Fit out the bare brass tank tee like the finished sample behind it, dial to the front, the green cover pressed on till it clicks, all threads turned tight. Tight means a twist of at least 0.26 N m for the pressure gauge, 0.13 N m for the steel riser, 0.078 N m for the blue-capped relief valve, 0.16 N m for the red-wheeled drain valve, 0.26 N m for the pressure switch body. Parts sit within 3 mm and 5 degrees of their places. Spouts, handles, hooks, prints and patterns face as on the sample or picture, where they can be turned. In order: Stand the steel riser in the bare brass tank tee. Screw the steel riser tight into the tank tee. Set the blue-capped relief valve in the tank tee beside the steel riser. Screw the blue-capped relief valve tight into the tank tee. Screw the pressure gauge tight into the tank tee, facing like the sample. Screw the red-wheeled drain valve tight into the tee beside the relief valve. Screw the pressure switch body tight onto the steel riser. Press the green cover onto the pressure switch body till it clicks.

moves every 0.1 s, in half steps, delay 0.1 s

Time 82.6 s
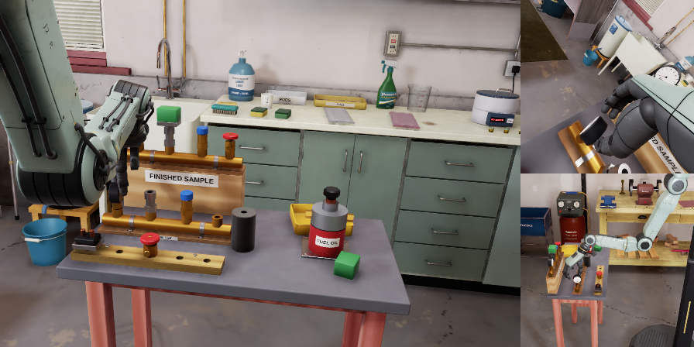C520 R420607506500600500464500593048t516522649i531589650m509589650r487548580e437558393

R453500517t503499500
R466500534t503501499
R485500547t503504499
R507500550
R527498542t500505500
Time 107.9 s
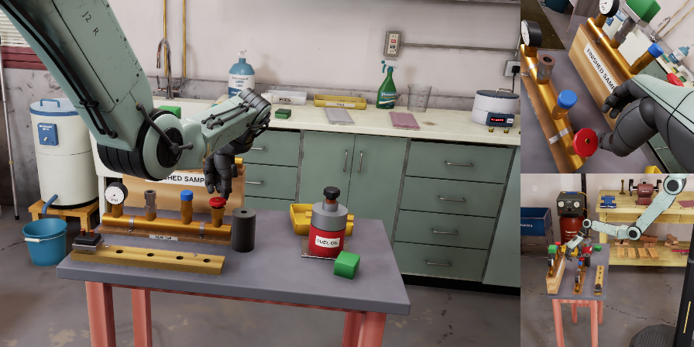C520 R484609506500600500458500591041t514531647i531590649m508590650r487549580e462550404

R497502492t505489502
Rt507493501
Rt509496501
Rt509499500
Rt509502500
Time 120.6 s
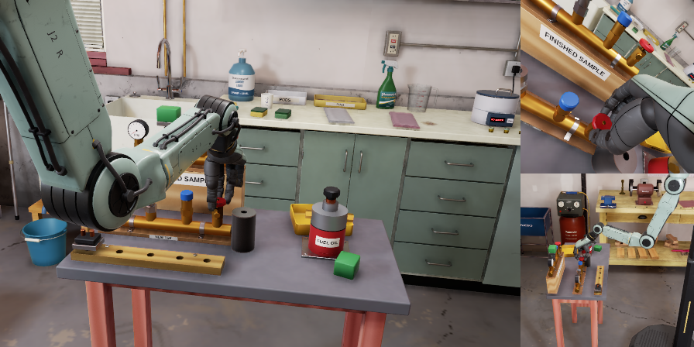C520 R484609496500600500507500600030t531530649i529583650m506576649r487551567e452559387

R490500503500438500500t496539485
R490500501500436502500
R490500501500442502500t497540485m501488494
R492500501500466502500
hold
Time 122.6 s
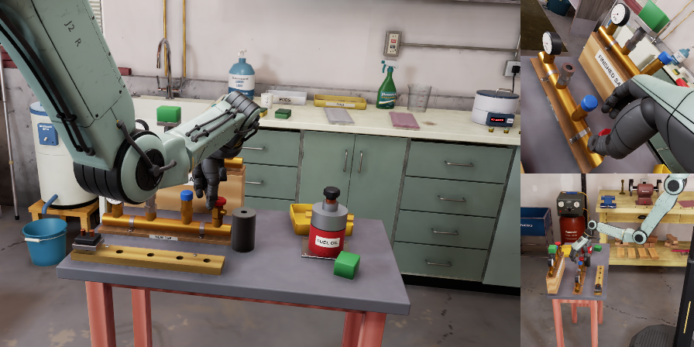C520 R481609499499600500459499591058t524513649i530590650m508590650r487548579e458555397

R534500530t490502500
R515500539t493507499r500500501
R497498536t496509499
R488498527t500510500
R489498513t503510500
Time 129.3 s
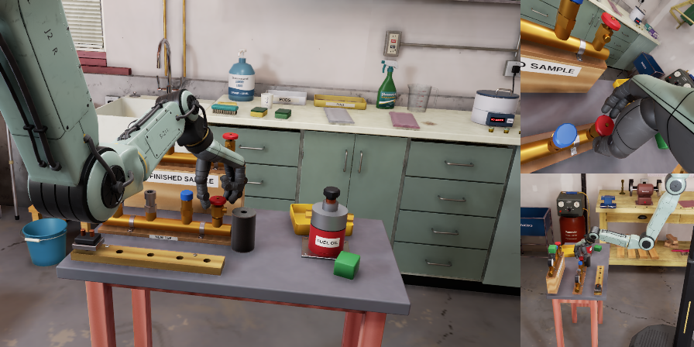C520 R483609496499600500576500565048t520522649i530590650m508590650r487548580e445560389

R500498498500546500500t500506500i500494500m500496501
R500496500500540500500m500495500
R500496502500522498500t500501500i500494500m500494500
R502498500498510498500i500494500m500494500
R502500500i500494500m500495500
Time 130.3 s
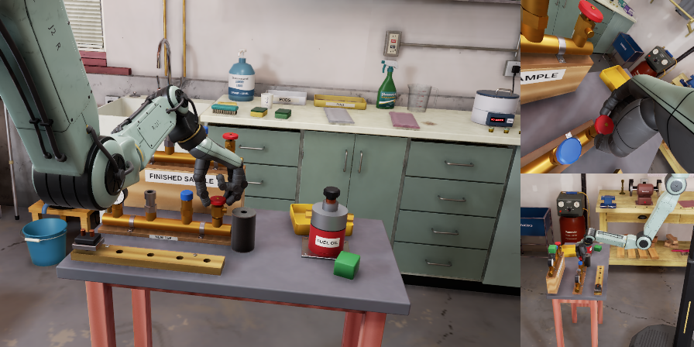C520 R483609496500600500590500543033t519528648i531580650m508581649r487548576e444558394

Rt504534489i498482494m499484494r500500497
Rt503531491i497484496m500486496r500500497
Rt504535489i497482495m500485495r500501497
R500498500500492500500t503529492i498485496m500488496r500501497
R500498500500480502500t504533489i498483494m500485494r500501497
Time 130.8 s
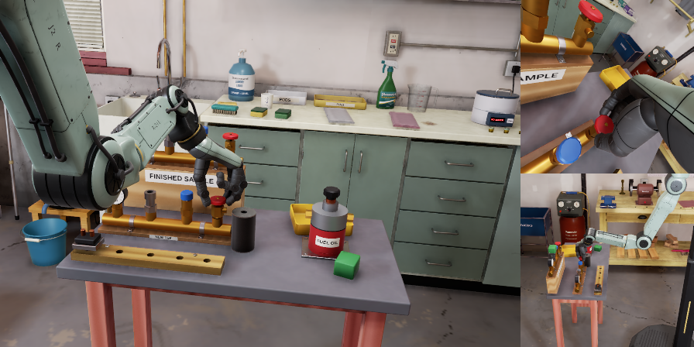C520 R483609496500600500589500545033t519528649i531580650m508580650r487549572e444558394

R500498502502464502500t503529491i498485495m500487495r500501497
R500498502502452500500r500501497
R500498500500446500500t504532491i497484496r500501498
R500498500500442500500t504536489i497482495m499485494r500502499
R500498502502442500500t505539486i497480493m499483493
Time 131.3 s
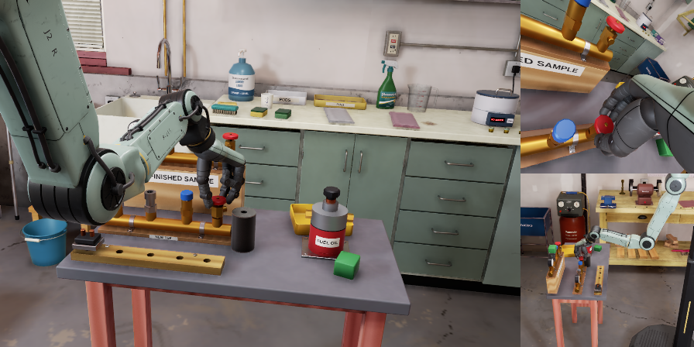C520 R483608496500600500556500583033t519528649i531580650m507580650r487551568e446560387

R500498500502442502500t505541485i497479493m499482493
R500498500500442502500
R498498502500442500500
R498498500500442500500
R500498500500442500500
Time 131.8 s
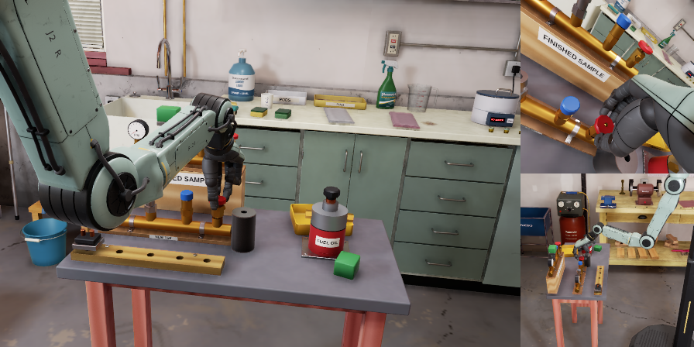C520 R483608496500600500510500599032t519528649i531580650m507580650r487552568e451560387

R500500500500440502500
R498500500500438502500
R498500500500432500500
R498500500500428500500
R498500500498428500500
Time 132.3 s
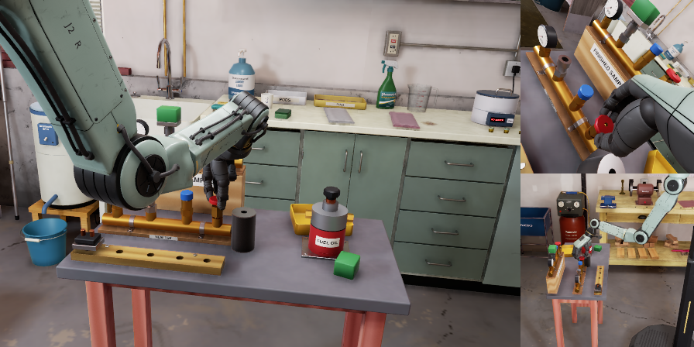C520 R482608496500600501450499587032t519528649i531580650m507579650r487552568e460554397

R498498500498440502500
R500498500500468502500
hold
hold
Rt505539486m501484493
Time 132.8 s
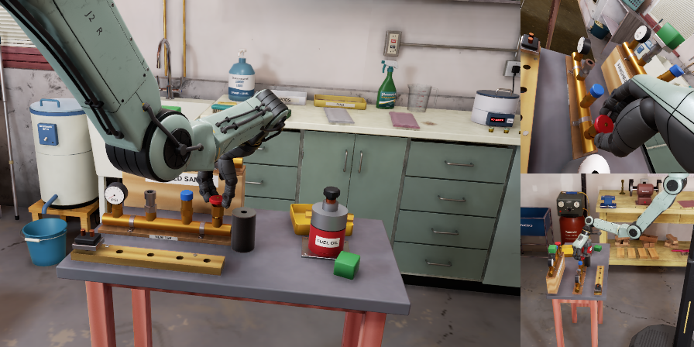C520 R482608496499600501428499570032t519528649i531580650m507579650r487552568e465549404

Rt504532490i497483495m501487495r500500499
Rt503529491i497484495m501488495
hold
R498494498
R498490498
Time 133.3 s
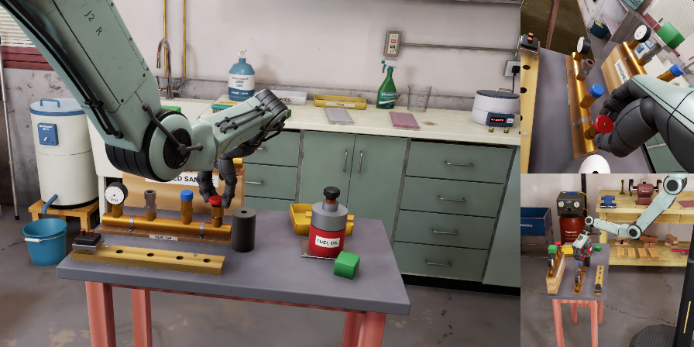C520 R482608496500600501429499570033t519528649i531580650m508580650r487552567e465549404

R500490500
R500490500
R500488500
R500492500
R500496500t504531491i497483495
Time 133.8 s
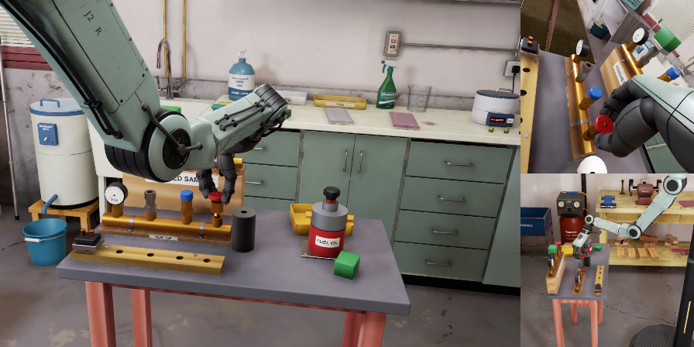C520 R482606497499600501429499570033t519528649i531580650m508580650r487552567e465549404

Rt504535489i497481494m499485495
Rt505539487i497479493m499483494
Rt505541485i497478492m499483493
R502498500500510500500
R502498498500524500500
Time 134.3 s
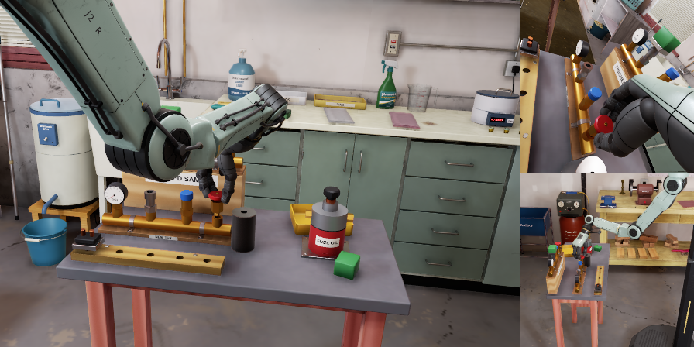C520 R483605497499600501431499572032t520528649i531580650m507580650r487552567e465550403

R502498498500532500500
R500498498500532500500
R500500500500532500500
R500504500500532498500
R500506500500522498500
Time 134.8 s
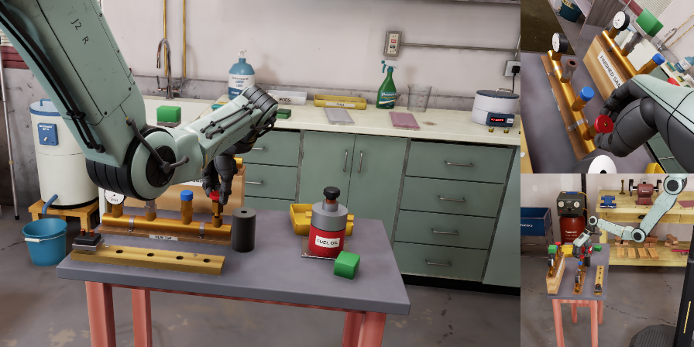C520 R483606496500600500456500590032t520529649i531580650m507580650r487552567e460554396

R498508500500508500500
R500508500
R500510500
R500510500
R500508500
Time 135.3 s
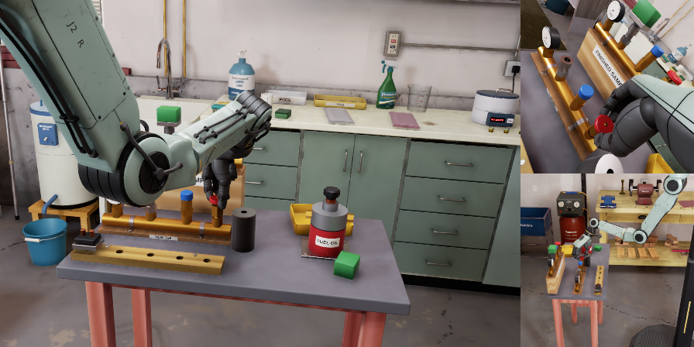C520 R483608496499600500459500591032t520528649i531580650m507579649r487552567e459555395

R500510500
R500514500
R500500500
hold
hold
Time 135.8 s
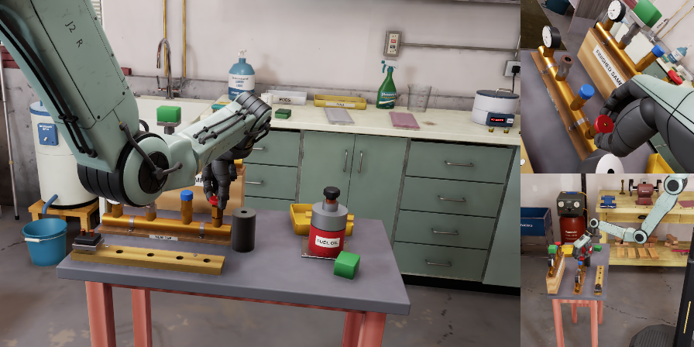C520 R483609496500600500459500591032t520528649i531580650m507579649r487552567e459555395

hold
R500500500
hold
R502500500500502500500
R502502500500508500500
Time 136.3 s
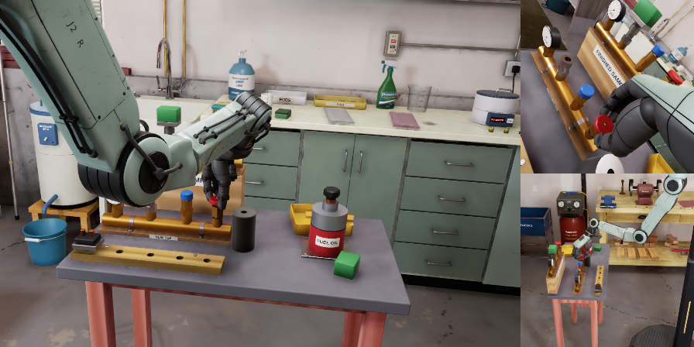C520 R483608496500600500460500591032t520529649i531580650m507580649r487552567e459555395

R500502500500518500500
R500502498500532500500
R502502498500540500500
R502502498500542500500
R500502498500540500500t503540485i496477492
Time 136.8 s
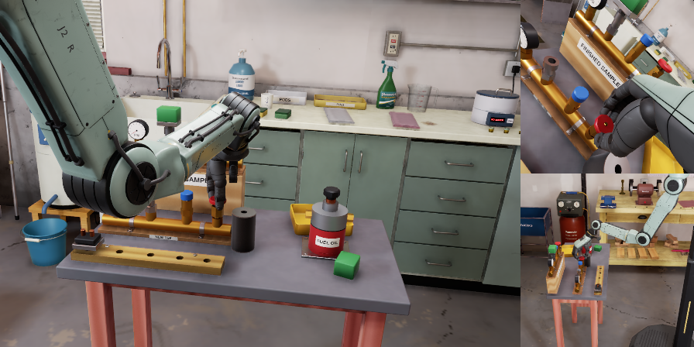C520 R483608496499600500488500599032t520529648i531580650m507580649r487552567e454558390

R500502498500540500500
R502502500500532500500
R502502500500516498500
hold
hold
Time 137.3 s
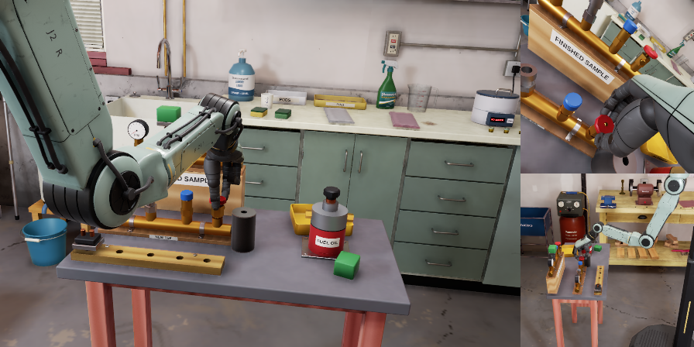C520 R483609496500600501510499599032t519529648i530580650m507580649r487552567e451560387

R489500515500484500500t503533490i498482494m500486495
R474500532500468500500t501513497i499493498m500495498
R465500543500460502500t502501500i500502500m500501500
R459500549500458502500t505504500m500503501
R472502556502458500500i501508502m500505501
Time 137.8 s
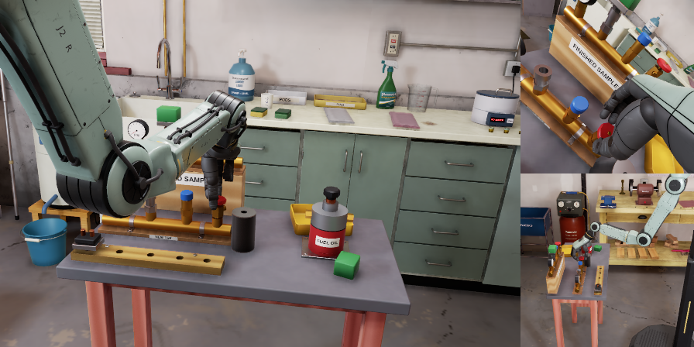C520 R477608501500600499484501599042t523517650i530579649m507579649r487552567e454556394

R496502552502460500500t496509499m500503501
R528500532502466502500t493503499i500504500m500504500
R545498509502474502500t494495499i500506500m500507500r500499503
R545500483502484500500t494489500i500507500m501508500r500498506
R534500464t496485501
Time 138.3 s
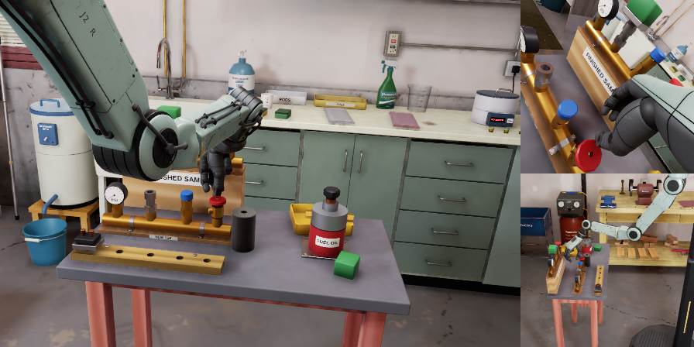C520 R482609509500600500459500591035t517533647i530587650m507587649r487551570e461549405

R511502453t500483502r500499506
R489502453t504486502r500499506
R468502466t507493501r500499506
R459502483t507499501r500499504
R458502507t506504500
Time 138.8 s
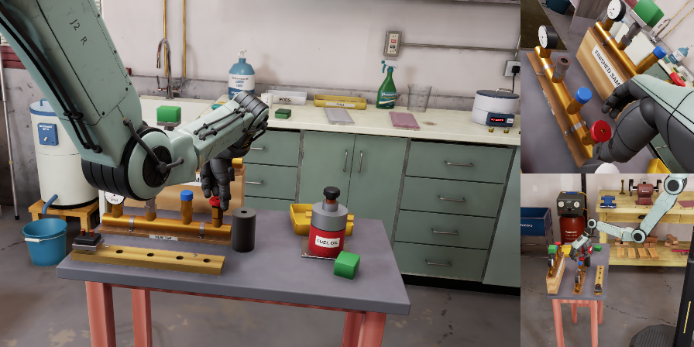C520 R478609499500600500459500591059t519512649i530589650m508590650r487549579e458555397

R464502527t505507500
R481498541t502510500r500500501
R499498548t498513500
R525498540t494513500
R546498527502498500500t491509499
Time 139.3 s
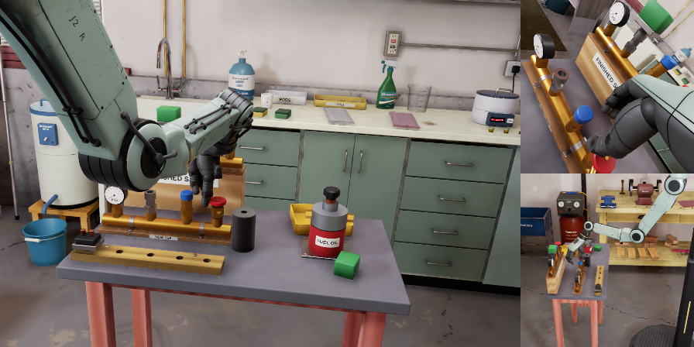C520 R476609509500600500459500591042t528529648i530589650m508590650r487549580e458551404

R550500501t489501500
R544502475t489494500
R527502458t492489501
R507502453t498485502
R489502463t503486502
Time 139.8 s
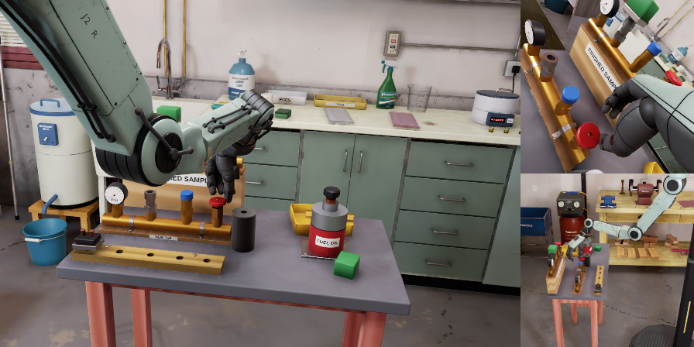C520 R484609503500600500458500591045t510526648i530589650m508590650r487549580e461552401

R484502473t507491501
R494502474t509497501
R504500472t508501500
R505496482t504503500
R498494494t501505500
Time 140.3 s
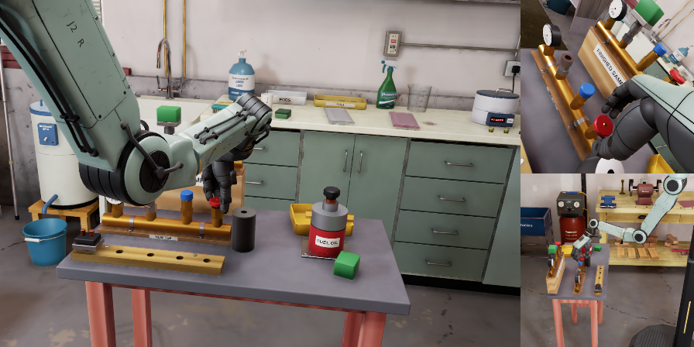C520 R483609496500600500458500591052t520518649i530589650m508590650r487549580e459555395

R494496502
R496500502
hold
hold
hold
